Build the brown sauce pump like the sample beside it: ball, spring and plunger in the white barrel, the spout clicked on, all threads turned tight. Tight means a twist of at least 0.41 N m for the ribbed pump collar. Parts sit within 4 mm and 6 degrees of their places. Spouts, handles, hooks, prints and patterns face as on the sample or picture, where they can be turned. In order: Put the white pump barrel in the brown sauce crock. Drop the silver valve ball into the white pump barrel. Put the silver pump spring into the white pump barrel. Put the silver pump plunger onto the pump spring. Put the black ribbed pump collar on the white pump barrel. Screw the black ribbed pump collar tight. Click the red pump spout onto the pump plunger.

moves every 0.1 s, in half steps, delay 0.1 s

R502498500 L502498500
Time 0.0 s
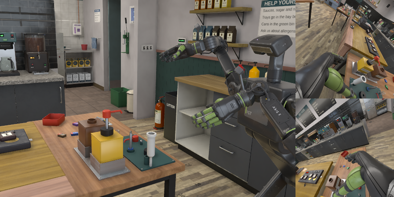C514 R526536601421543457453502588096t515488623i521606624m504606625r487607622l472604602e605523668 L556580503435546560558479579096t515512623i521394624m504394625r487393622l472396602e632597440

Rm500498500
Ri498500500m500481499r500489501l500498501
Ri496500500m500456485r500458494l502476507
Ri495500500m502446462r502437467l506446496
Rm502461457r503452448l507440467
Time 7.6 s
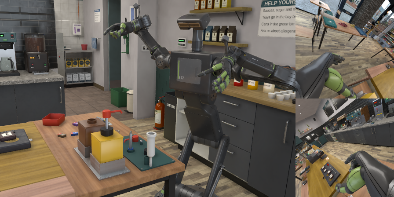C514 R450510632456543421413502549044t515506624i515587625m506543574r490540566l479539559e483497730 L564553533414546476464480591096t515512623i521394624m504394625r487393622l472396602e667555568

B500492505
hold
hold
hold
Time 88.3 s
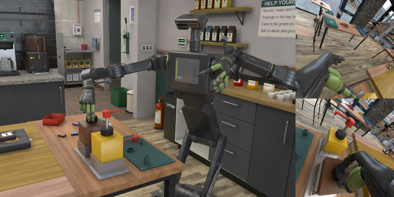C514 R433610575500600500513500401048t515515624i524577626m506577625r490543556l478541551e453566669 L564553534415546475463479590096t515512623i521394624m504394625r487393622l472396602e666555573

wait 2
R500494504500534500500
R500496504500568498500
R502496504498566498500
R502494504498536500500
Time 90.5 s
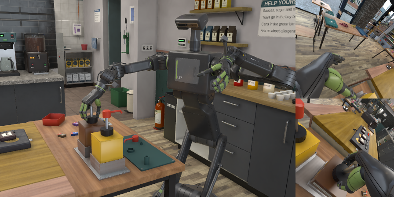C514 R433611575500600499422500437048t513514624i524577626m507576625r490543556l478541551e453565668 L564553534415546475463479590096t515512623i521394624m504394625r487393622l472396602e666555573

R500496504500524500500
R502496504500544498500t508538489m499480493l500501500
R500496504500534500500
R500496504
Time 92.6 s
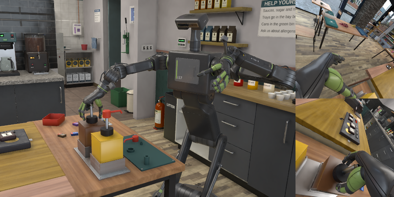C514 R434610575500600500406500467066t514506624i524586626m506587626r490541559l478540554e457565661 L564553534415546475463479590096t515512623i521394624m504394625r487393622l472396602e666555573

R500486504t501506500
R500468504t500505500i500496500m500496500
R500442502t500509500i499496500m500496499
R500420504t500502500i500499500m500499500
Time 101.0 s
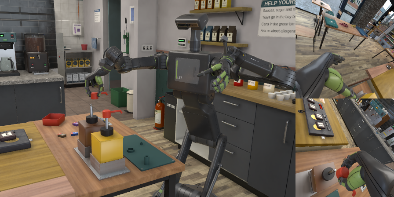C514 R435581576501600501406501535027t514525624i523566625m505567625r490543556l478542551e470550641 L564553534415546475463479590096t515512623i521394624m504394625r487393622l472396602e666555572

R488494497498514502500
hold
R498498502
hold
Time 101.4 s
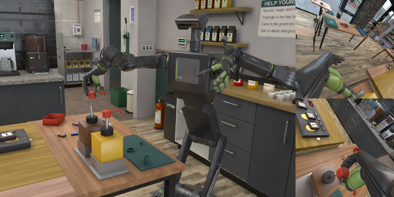C514 R434580575500600500409500540027t513524624i523566625m505567625r490543556l478542551e473548638 L564553534415546475463479590096t515512623i521394624m504394625r487393622l472396602e666555572

R500498504
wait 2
R498502504500502500500
R498508502500506500500
R498518500502510500500
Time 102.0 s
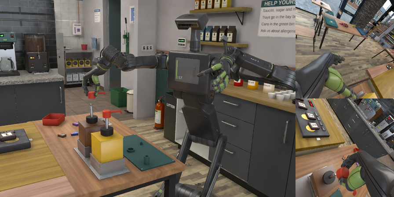C514 R433580575500600500409500541027t513524624i523566625m505567625r490543556l478542551e473548638 L564553534415546475463479590096t515512623i521394624m504394625r487393622l472396602e666555572

R496524500502514502500
R496524502500512502500
R498520502500506500500t505541482
R500518504500502500500
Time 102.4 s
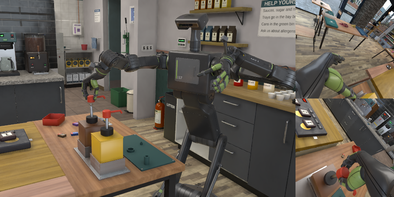C514 R433585574499600501413499549027t513524624i523566625m505567625r490543556l478542551e478549634 L564553534415546475463479590096t515512623i521394624m504394625r487393622l472396602e666555572

R500518506
R500516506
R502512506
R502508506
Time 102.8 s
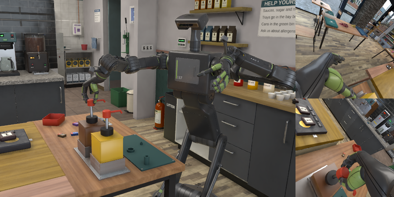C514 R433590574499600501413499549027t513524624i523566625m505567625r490543556l478542551e478551634 L564553534415546475463479590096t515512623i521394624m504394625r487393622l472396602e666555572

hold
hold
hold
R500512504
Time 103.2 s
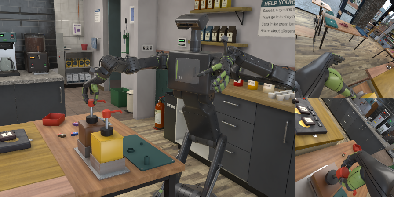C514 R433590574499600501413499549027t513524624i523566625m505567625r490543556l478542551e477552635 L564553534415546475463479590096t515512623i521394624m504394625r487393622l472396602e666556572

R500520504
R500530504
R500536504
R500544504t506541482i498478492m501479491
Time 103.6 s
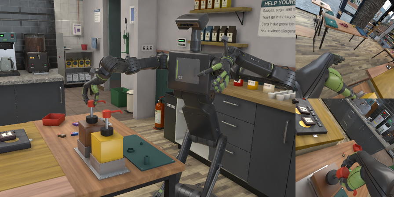C514 R433591574498600500413498549027t513524624i523565625m505566625r490543556l478542551e477552635 L565553535414545475463479590096t515512623i521394624m504394625r487393622l472396602e665556572

R498550502
R498548502
R498548502
hold
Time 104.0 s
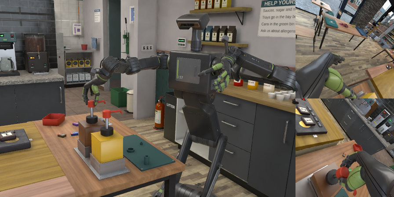C514 R433591574497600499413498550027t515524624i526565625m507566624r490543556l478542551e477553635 L565553535414545475463479590096t515512623i521394624m504394625r487393622l472396602e665556572

hold
R498538500
R498528500
R498518500
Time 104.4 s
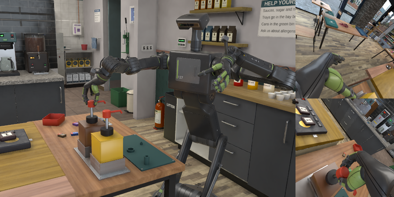C514 R433591574498600500413498550027t515524624i526565625m507566624r490543556l478542551e477553635 L565553535414545475463479590096t515512623i521394624m504394625r487393622l472396602e665556572

R498508502t503532489i496484495m498484494
R500508502502500498500t501512498i498495499m499494499
Rt500499500i500501500m500501500
R502508504t501497500i501503500m501503500
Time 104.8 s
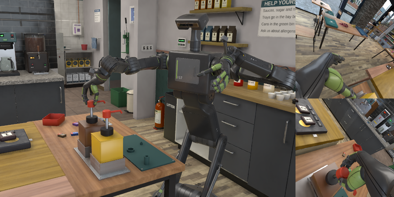C514 R433591574499600501413499550029t514523624i525565625m506567625r490543556l478542551e478552634 L564553534415546475463479590096t515512623i521394624m504394625r487393622l472396602e665556572

Rt501496500i501505500m501505500
Rt501494500i500509500m500508500r500500503l501499503
Rt500497500i499507500r500499503l500499503
Ri498504500m499503500r500498507l501498506
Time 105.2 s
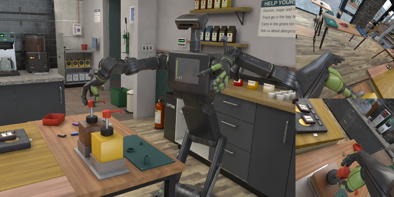C514 R433592574499600501413499550042t515517624i526573625m507574625r490542557l478541552e478553635 L564553534415546475463479590096t515512623i521394624m504394625r487393622l472396602e666556572

R502494506t500496500i499506500m499505500r500499503l500499503
R500484504t500494500i499507500m500507500r500500502
R500470504m500506500r500500502l500500502
R504452508r500500503
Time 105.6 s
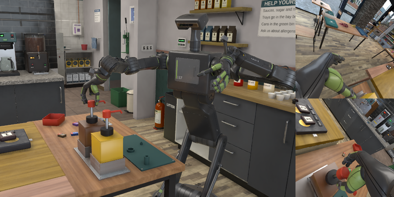C514 R433589574499600501413499550055t515512624i524581625m507582625r490541562l478539556e478551634 L564553534415546475463479590096t515512623i521394624m504394625r487393622l472396602e666555572

R509438514i500501500
R513442519r500500502l501500502e485470515
R517456525498500500500e468460532
R518462529e466450538
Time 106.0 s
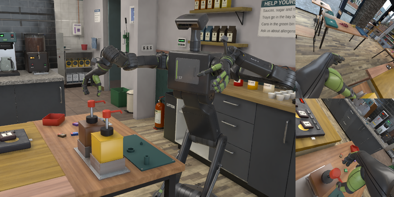C514 R435579576499600501413499550057t515511624i524582625m506583625r490541565l478539559e476547636 L564553534415546475463479590096t515512623i521394624m504394625r487393622l472396602e666556572

R518468531r500499501e476448529
R516474527e485460521
R511482517e495474510
hold
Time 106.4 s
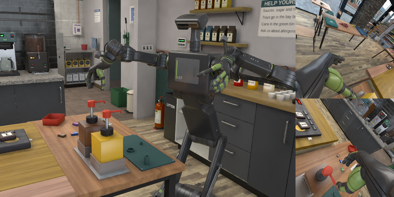C514 R439572582499600501413499550057t515511624i524582625m506583625r490540566l479539559e469535645 L564553535415546475463479590096t515512623i521394624m504394625r487393622l472396602e666556572

R500498504
hold
hold
hold
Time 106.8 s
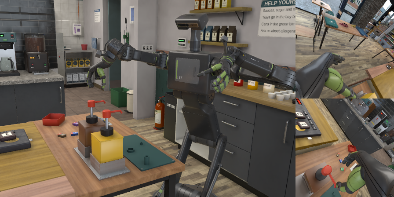C514 R439572582499600501413499550057t515511624i524582625m506583625r490540566l479539559e469535645 L564553534415546475463479590096t515512623i521394624m504394625r487393622l472396602e666556572

hold
R500498506
hold
R500498506
hold
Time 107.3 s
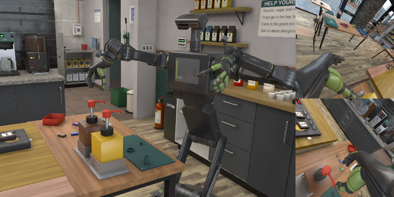C514 R439572582499600501413499550057t515511624i524582625m506583625r490540566l479539559e468535645 L564553534415546475463479590096t515512623i521394624m504394625r487393622l472396602e666556572

hold
hold
hold
hold
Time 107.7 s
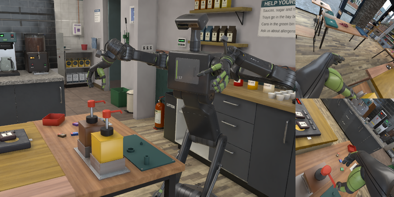C514 R439572582499600501413499550057t515511624i524582625m506583625r490540566l479539559e468535645 L564553534415546475463479590096t515512623i521394624m504394625r487393622l472396602e666556572

hold
hold
hold
hold
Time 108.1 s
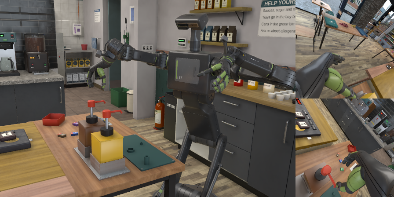C514 R439572582499600501413499550057t515511624i524582625m506583625r490540566l479539559e468535645 L564553534415546475463479590096t515512623i521394624m504394625r487393622l472396602e666556572

done
